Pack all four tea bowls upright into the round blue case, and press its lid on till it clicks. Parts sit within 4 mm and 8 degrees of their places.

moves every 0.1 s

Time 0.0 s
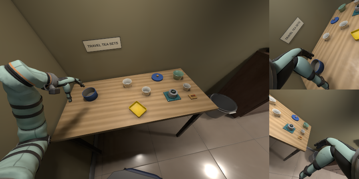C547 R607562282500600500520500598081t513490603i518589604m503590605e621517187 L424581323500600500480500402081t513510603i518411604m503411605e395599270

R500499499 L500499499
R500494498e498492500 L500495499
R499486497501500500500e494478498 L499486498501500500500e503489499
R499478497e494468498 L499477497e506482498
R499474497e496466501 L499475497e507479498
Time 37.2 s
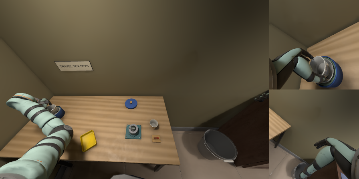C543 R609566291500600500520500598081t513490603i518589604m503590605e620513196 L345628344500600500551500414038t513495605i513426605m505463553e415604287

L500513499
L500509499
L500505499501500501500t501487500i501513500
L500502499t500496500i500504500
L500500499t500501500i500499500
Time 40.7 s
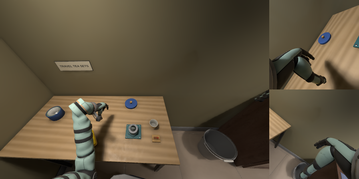C543 R609566291500600500520500598081t513490603i518589604m503590605e620513196 L450625330499600500468500405043t513499604i513423605m505464562e444628253

L553499492500515499500e505500499
L554499492500515499500e505499502
L554499492500514499500e503498505
L554499492500514498500e507497507
L553499492500514499500e511497509
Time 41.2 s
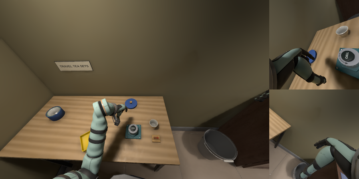C542 R609566291500600500520500598081t513490603i518589604m503590605e620513196 L480626326499600500444500417042t513499604i513423605m505464562e447627254

L554499492499514499500e511496512
L554499493500514499500e511494514
L554499493500514499500e512493516
L554499492500514499500e511491520
L550500493500514499500e511491520
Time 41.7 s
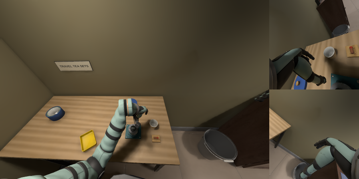C542 R609566291500600500520500598081t513490603i518589604m503590605e619513196 L510626322499600500425499434042t513499604i513423605m505464562e453624263

L545501493500514499500e513490517
L535505495500511499500e512493510
L522508497500508499500e506496505
L510505498500505499500e501499503
L502501499
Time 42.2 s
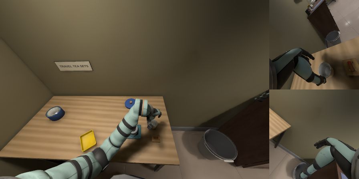C543 R609566291500600500520500598081t513490603i518589604m503590605e619513196 L526629319499600500414499449042t513499604i513423605m505464562e457621269

hold
L499499499500500499500
hold
hold
L499504500
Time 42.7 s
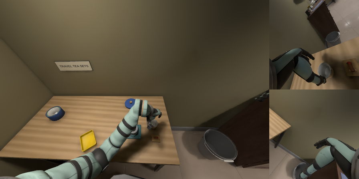C543 R609566291500600500520500598081t513490603i518589604m503590605e619512196 L527629319500600500414500449042t513499604i513423605m505464562e457621268

L499511501e498502496
L499515500
L498515500
L499514500
L499512499
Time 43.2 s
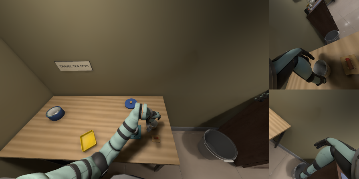C543 R609566291500600500520500598081t513490603i518589604m503590605e619513196 L527637320500600499414500449042t513499604i513423605m505464562e457623264

L499508499501500500500
L499505499
L499502499
L499500500
hold
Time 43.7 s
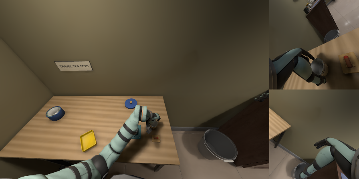C543 R609566291500600500520500598081t513490603i518589604m503590605e619513196 L526641320500600500414500449042t513499604i513423605m505464562e457623262

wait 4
L498498499
hold
hold
Lt500498500i500502500
Lt500495500i500505500
Li500505500
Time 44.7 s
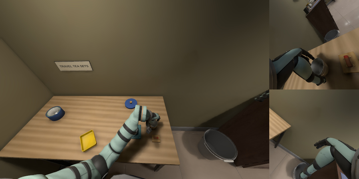C543 R609566291500600500520500598081t513490603i518589604m503590605e619513196 L526641320500600500414500449040t513497604i513425605m505464562e457623262

Lt500495500i500505500
Lt500496500i500505500
Lt500496500i500505500
Lt500496500i500501500
Lt500496500i500505500
Lt501490499i501511499m500500498
Lt501484499i502518498m500500497
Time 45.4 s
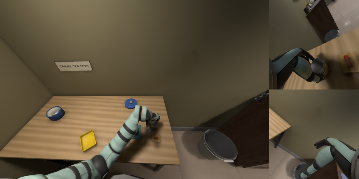C543 R609566291500600500520500598081t513490603i518589604m503590605e619513196 L526641320500600500414500449031t513491604i513431605m505464561e457623262

hold
Lt501482498i501518497m500500497
Lm500500497
hold
Lm500500497
hold
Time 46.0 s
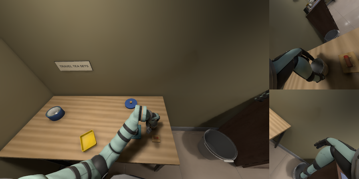C543 R609566291500600500520500598081t513490603i518589604m503590605e619513196 L526641320500600500414500449031t513491605i512432605m506464556e457623262

L499491499
L499482499m500500498
L495471500500498500500e497494515
L489462501500495500500e496493518
L476463503500492499500e491496514
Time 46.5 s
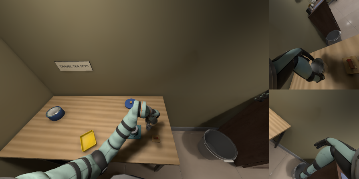C542 R609566291500600500520500598081t513490603i518589604m503590605e619513196 L524629320500600500416500446031t513491605i512432605m506464554e456621267

L462471505500489500500m500499499e481499510
L452482506500487500500e473502504
L446492506500487500500e469505497
L444498506499487500500e468506492
L445500507499487500500e469504491
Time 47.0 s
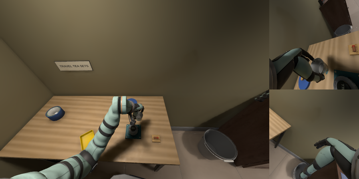C543 R609566291500600500520500598081t513490603i518589604m503590605e619512196 L499621323501600500430501428031t513491605i512432605m506463553e442623267

L445500507500487501500e471503489
L445500507500487501500e478504486
L444499507500487501500e489505484
L444500507500487501500
L445500507500487501500
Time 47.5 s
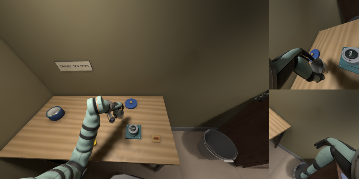C542 R609566291500600500520500598081t513490603i518589604m503590605e620513196 L470621328501600500450501414031t513491605i512432605m506463553e431626260

L445500507500487501500e493502490
L444500506500486501500e494502492
L445500506500486501500e493500495
L444500507500487501500t500482497e496500499
L444500507500487501500e495499501
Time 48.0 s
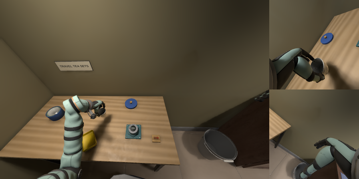C543 R609566291500600500520500598081t513490603i518589604m503590605e620513196 L440621332501600500472501404031t513491605i512432605m506463553e428626256

L445500507500487501500e498498504
L444500506500487501500e498497507
L444500506500486501500e500497511
L445500507500486501500e502495516
L445500506500487501500e503493519
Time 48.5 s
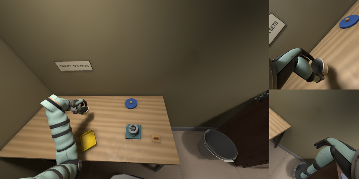C543 R609566291500600500520500598081t513490603i518589604m503590605e620513196 L410621336501600500497500400031t512491604i512432605m506463553e427624261

L445500506500487501500e503491523
L445500506499487501500e499489524
L445500506499487501500e497486526
L445500506500486501500e494485525
L445500506500486501500e488484521
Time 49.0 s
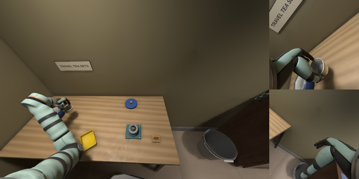C543 R609566291500600500520500598081t513490603i518589604m503590605e620513196 L380622340502600500521500402031t512491604i512432605m506463553e425618274

L445499506500487501500e483482519
L446499506500487501500e481480518
L449500505500487501500e481480517
L453499505500487502500e482480515
L463499504500489502500
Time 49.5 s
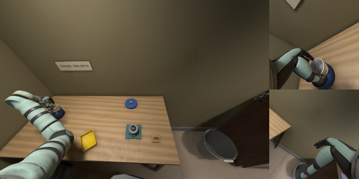C543 R609566291500600500520500598081t513490603i518589604m503590605e620513196 L352622343502600500544499410031t512491604i512432605m506463553e414607283

L474499502500492501500
L486499500500495501500
L495499499
hold
hold
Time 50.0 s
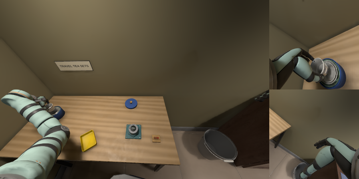C543 R609566291500600500520500598081t513490603i518589604m503590605e620513196 L345622344501600500551499414031t512491604i512432605m506463553e411603286

hold
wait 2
L501498499
hold
hold
L501505498
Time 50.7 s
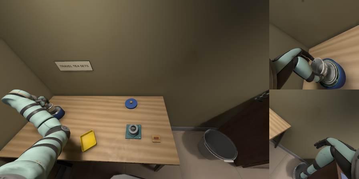C543 R609566291500600500520500598081t513490603i518589604m503590605e620513196 L345623344500600500551500414031t512491604i512432605m506463553e411603286

L502512497
L502515497
L501515498
L500513499
L500511499
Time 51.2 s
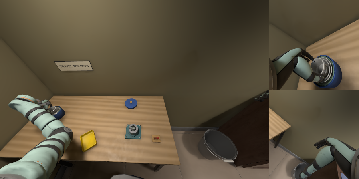C543 R609566291500600500520500598081t513490603i518589604m503590605e620513196 L346631344501600500551499414031t512491604i512432605m506463553e414605285

L501508499501500501500
L501505499t501487499i502513499
L500502499t500496500i500504500
Lt500501500i500499500
Lt500501500
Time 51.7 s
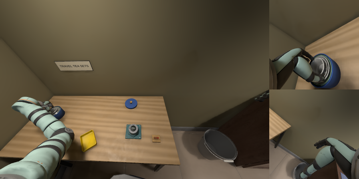C543 R609566291500600500520500598081t513490603i518589604m503590605e620513196 L346634344500600501551501414033t512493604i512431605m506463553e415606284

Lt500502500i500498500
Lt500502500i500498500
Lt500505500i500494500m500500501
Lt500506500i500493500m500501505
Lt501504500i501495500m500502506
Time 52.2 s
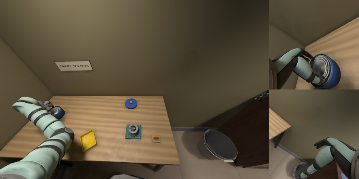C543 R609566291500600500520500598081t513490603i518589604m503590605e620513196 L346634344500600501551501414042t512498604i512424605m506463555e415606284

L500497499m500501506
L502489499t501500500m500500505e497499499
L507480500t500497500i500502500m500499504e499500500
L522479503500502500500t500491500i500508500e509504501
L538483506500505499500t500488500i500512500
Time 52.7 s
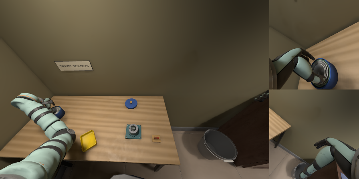C543 R609566291500600500520500598081t513490603i518589604m503590605e620513196 L353627345500600500549500413036t513494604i513428605m506464562e417607284

L548489507500507499500t500489500i500512500
L553496508500509500500t500501500i500501500
L553499509500510500500t500496500i500505500m500500499e527512494
L553499509500511499500t500501500i500503500m499500500e525510493
L554500508500511499500t500497500e527508495
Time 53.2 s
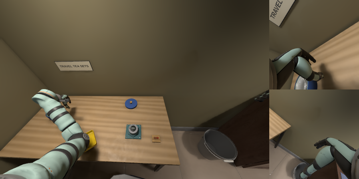C543 R609566291500600500520500598081t513490603i518589604m503590605e620513196 L381625350499600500533501406025t513487605i513437606m505463562e432614282

L554500508500510499500t500496500m500500501e527506496
L553499509500510499500t500494499i500506499m501500500e526505496
L553499509500511499500t500499500i500501500
L553499508500511499500t500498500i500503500
L552499508500510499500i500498500
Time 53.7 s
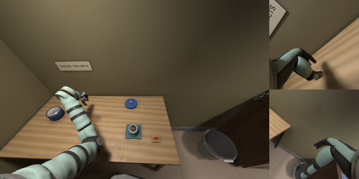C543 R609566291500600500520500598081t513490603i518589604m503590605e620512196 L411625355500600500514500401019t513484604i513440605m506464562e447616279

L552499508500510499500t500499500m499500500e522500496
L552498508500511500500e509503493
L552499508500511500500e500505492
L551500508500510499500e498504494
L551500508500510499500e503500498
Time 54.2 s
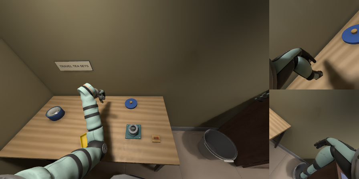C543 R609566291500600500520500598081t513490603i518589604m503590605e619512196 L440625360499600500494500400019t513483604i513439605m505464562e452618276

L551500509500510499500e505498501
L552499509500510499500e504497504
L552499508500510499500e501496506
L552499508500511499500e505494508
L550499508500511499500e506492510
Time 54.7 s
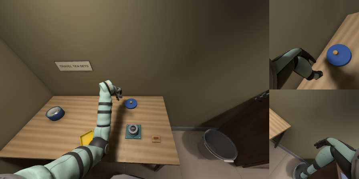C543 R609566291500600500520500598081t513490603i518589604m503590605e619512196 L470626365499600500475499403019t513483604i513439605m505464562e455616278

L547500508500510499500e509491510
L542502507501510499500e510491509
L530506505501508499500e507494506
L517507503500506499500
L507504501
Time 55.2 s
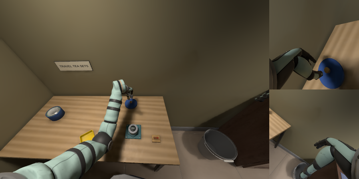C543 R609566291500600500520500598081t513490603i518589604m503590605e619512196 L487629368500600500461500408019t513483604i513439605m505464562e459612282

hold
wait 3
L498499500
hold
hold
L498498499
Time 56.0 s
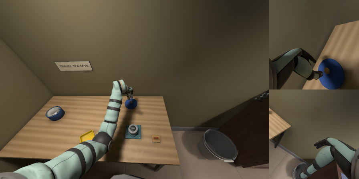C543 R609566291500600500520500598081t513490603i518589604m503590605e619512196 L487629368500600500461500408019t513483604i513439605m505464562e459612282

hold
hold
L500508499e497502498
L500517498e496504496
L500522498e496505495
